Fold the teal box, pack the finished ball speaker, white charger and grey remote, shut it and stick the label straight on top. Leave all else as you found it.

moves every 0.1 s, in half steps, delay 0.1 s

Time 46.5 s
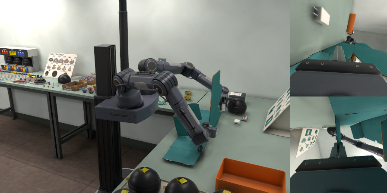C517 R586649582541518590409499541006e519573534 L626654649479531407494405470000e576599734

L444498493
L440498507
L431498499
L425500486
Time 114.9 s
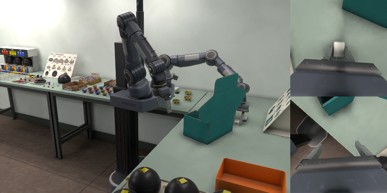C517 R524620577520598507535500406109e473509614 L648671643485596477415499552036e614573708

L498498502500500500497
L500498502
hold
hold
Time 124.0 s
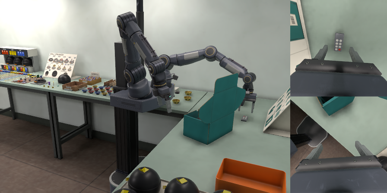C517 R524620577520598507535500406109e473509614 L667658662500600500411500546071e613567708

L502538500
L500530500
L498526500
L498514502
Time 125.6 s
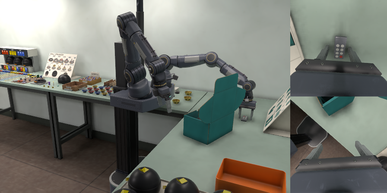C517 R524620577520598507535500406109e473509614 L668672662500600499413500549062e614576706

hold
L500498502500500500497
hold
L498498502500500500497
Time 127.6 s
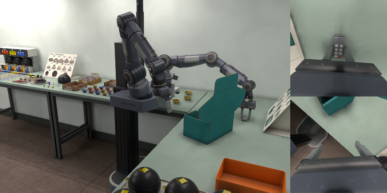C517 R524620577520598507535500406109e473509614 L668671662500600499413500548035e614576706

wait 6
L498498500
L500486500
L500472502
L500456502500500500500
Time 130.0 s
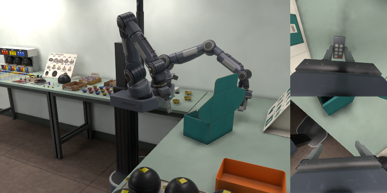C517 R524620577520598507535500406109e473509614 L657651661501600499414502552035e609553711

L409442476496510499500
L410444469498510498500
L412448461498512498500e466454496
L413454453496512497500
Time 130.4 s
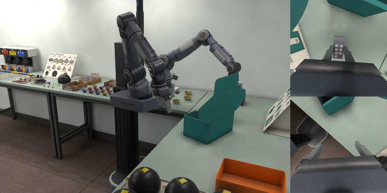C517 R524620577520598507535500406109e473509614 L640640657503600496418504556035e600537713

L416462441496512497500
L423470432498512498500
L432480422497512495500
L438490411497512495500
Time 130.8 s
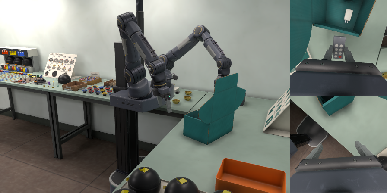C517 R524620577520598507535500406109e473509614 L621630643505600494424508564035e594531709

L447500404496512497500
L457512406496512497500
L472536432496508497500
L486560457498506498500
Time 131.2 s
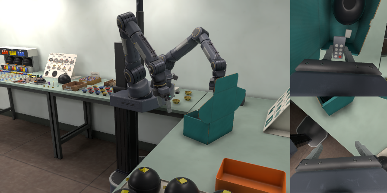C517 R524620577520598507535500406109e473509614 L610630623507599492430511571035e589534695

L503578486
L507584503
L509580508
L507572505
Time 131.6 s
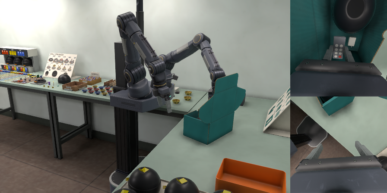C517 R524620577520598507535500406109e473509614 L609646617508599491432512572035e591544686

L506566501
L504562499
L504550499
L502540498
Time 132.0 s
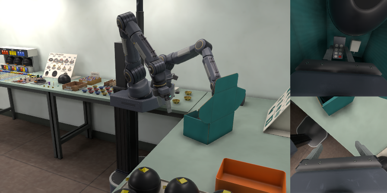C517 R524620577520598507535500406109e473509614 L610661617508599491432512572035e593553682

L502530500
L500524502
L500512500
L500504500
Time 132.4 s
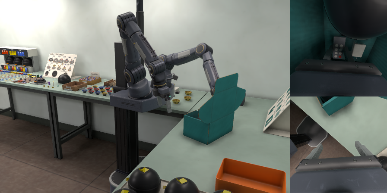C517 R524620577520598507535500406109e473509614 L611668617508599491432512572035e594558679

hold
hold
hold
R505490493498498502460 L499498504500500500511
R514478478497494504460
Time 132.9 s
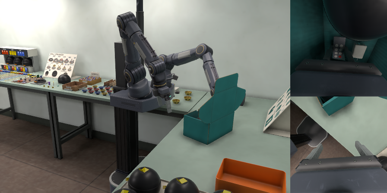C517 R524620577519598507535500406109e473509614 L611669616508599491432512572035e594559679

R528466463495490507460 L500498502
R538456450492486511460 L500496502
R551452447490482512460 L500484502
R561454449490480512471 L500468502
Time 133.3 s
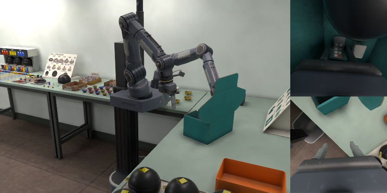C517 R530614569514599504541498409074e476510612 L611669616508599491432512572046e594559679

R573460457491480515500 L500454502
R582466467491480515500 L497446504
R587476480491480515500 L497432506
R589482491491480515500 L497416507
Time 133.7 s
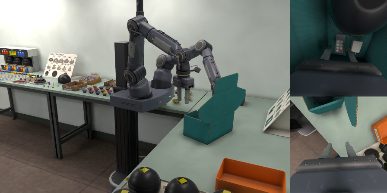C517 R548605559502600499556498417045e488513605 L610659616508599491432512572046e593553682

R591490501491482515500 L497400507
R582498508493484513500 L494398509
R563502510496488509500 L498394512
R541500510497492504500 L503396517502500500500
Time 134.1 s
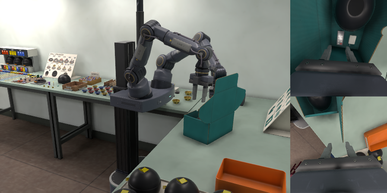C517 R566603559492599493567500426045e505519601 L610638618508599491432512572046e590541688

R521498508498496502500 L508394522504500501500
R506498503 L515396529504500499500
L523404531506498499500
L530402532506498499500
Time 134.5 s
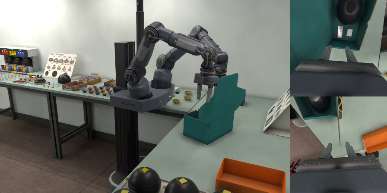C517 R570603559491599492569501427045e510521601 L612616623509599493432511572046e587531696

L539408532508498502500
L553416531510498500500
L573442524510498500500
L586474517512498500500
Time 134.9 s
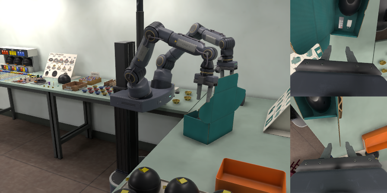C517 R570603559491599492569500427045e510521601 L622597629508600499431506572046e586527701

L590510509512498500500
L580536499509500498500
L556538496507500497500
L535528497
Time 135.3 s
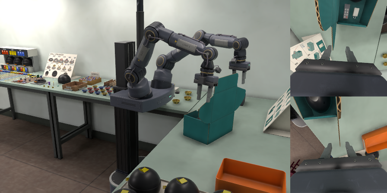C517 R570604559491599492569500427045e510521601 L640600630508599507430501572046e591538693

L516514499
L508504502
L502500502500500500500
hold
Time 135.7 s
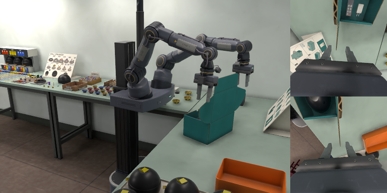C517 R570603559491599492569500427045e510521601 L644603629508599508430500572046e593544689

hold
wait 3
R498498502 L497498504
hold
hold
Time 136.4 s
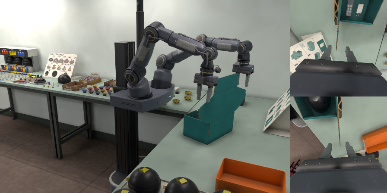C517 R570604559491599492569500427045e510521601 L644603629508599508430500572046e593545689

hold
R500508498502500502500 L504508501502502502500
R501518496506498503460 L507520497506504503460
R501528494506498503460 L509530496506504503460
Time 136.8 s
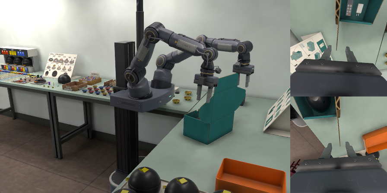C517 R570604559490599492569501427045e511522601 L644604629508599509431499572046e594546688

R499532496506498503460 L507534497506504503460
R498532500 L504534503
R496530501500500502465 L501534506500502500465
R493528503 L500530508
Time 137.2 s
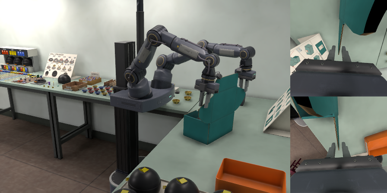C517 R570612558488599496570506428014e513526598 L646612628506599512433494574013e595553683

R495522503 L500524508
R495522503 L499522506
L501522504
hold
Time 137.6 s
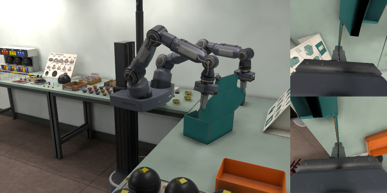C517 R570613558488599495569504428002e514526597 L646613629507599511433496574002e595552685

L501522504502498502500
R493522505502506500500 L498522508502494502500
R490522510502514502500 L494522511502486502500
R485520515502522502500 L489522516502478500500
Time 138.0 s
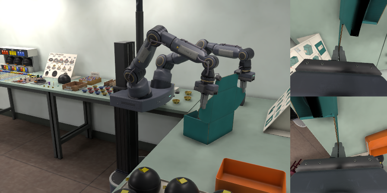C517 R570613558488599495567504426002e514526597 L646613629506599512431496572002e595553684

R482520521502530502500 L484520519504470501500
R481520525502536502500 L480520521504464501500
R483520527502538502500 L477520522504462501500
R484520530502540502500 L476520520504460501500
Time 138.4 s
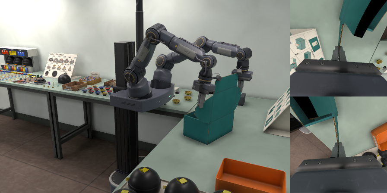C517 R567613562487599497550504413002e513524599 L642613632505599513417497555002e595548687

R486520530501540504500 L474520519506460503500
R488518530503540505500 L472520517506462503500e502494509
R490518531503540505500 L471518515506462503500
R492518531503540505500 L469518514506460503500
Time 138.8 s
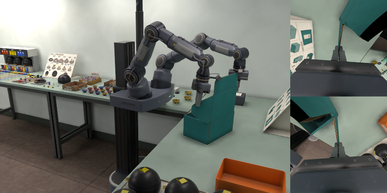C517 R565613568487599499524503403002e512521602 L637613634502599513405498530002e594543691

R494516531503540507500 L469518512507460503500
R494516533505540507500 L469516512507462503500
R496516534505540507500 L468516510507462503500
R498514532504540509500 L468516508509464504500
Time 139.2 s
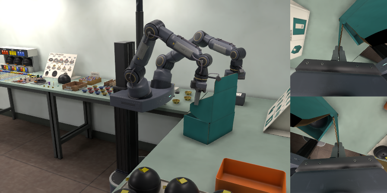C517 R564613573487599502499502400002e511519605 L632613635499599513400499506002e592539693

R500514533504540509500 L466514506509462506500
R502514531504540509500 L467514504509462506500
R504514531504538509500 L467514504509464504500
R505514529504538509500 L467514502509464504500
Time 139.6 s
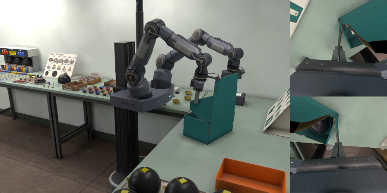C517 R565613580488599505468501405002e511518608 L626613634496599512403499475002e590537693

R507514530506540509500 L467514500509462506500
R509512526506540509500 L468514498509464506500
R511512527506540509500 L468514496509462506500
R514512525506540509500 L469514494509462506500
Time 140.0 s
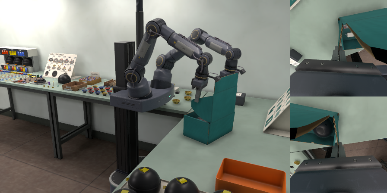C517 R568613585490599508443501418002e513517610 L620613632493599511414500449002e588535691

R514514523507538507500 L469514494507464505500
R514516523505538505500 L469516494506464503500
R510518522502536502500 L468520496502466500500
R498528522495526495500 L468530508493478495500
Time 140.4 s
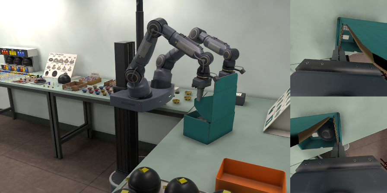C517 R572613590493599509423500436002e515516613 L616613629492599508430500428002e585534690

R485536524486514487500 L468538520484490487500
R477542524481506484500 L470544529481498482500
R476544520481502484500 L472546529481500482500
R477544516481498484500 L476548528481502482500
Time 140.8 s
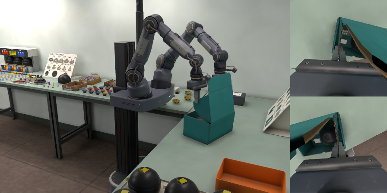C517 R570619595508599493418503442002e509511619 L611619632506599491435498424002e580524698

R477546512479496484500 L481550527481504482500
R480544510478496486500 L483548523483506482500
R484542509480496486500 L488546522485506483500
R488532508487498491500 L491538517490504488500
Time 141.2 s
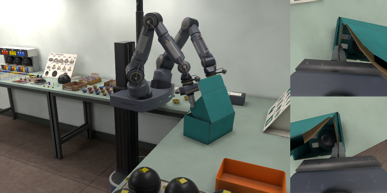C517 R566627597525593474421504438002e509508629 L608626636524593473432496427002e573517703

R491524506493498497500 L491528513495502495500
R493514503 L494520509500500502500
hold
L495512505503500505500
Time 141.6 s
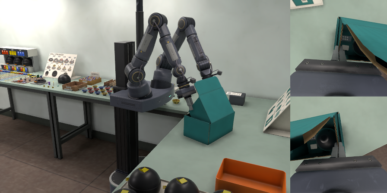C517 R565630598532589468423505437002e516509641 L607630637530589467430497428002e567516699

hold
hold
L495512505503500505528
hold
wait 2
